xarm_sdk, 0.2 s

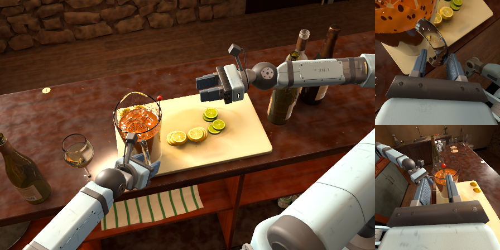R 540 175 1306, 2 100 -7, 100 -2 2, 36. L 460 358 1126, 59 -57 -58, -69 -72 0, 44. Camera -114 349 1984, 62 -12 -77, -22 -97 -3
right.set_servo_cartesian([540.2, 174.7, 1306.0, 165.0, -85.8, 103.6])
right.set_gripper_position(328)
left.set_servo_cartesian([459.6, 357.5, 1125.7, 179.7, -54.8, -43.7])
left.set_gripper_position(397)

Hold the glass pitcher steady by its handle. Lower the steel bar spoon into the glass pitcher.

right.set_servo_cartesian([538.9, 169.4, 1311.0, 164.5, -85.8, 104.2])
left.set_servo_cartesian([444.7, 372.5, 1141.7, 179.6, -54.8, -43.6])
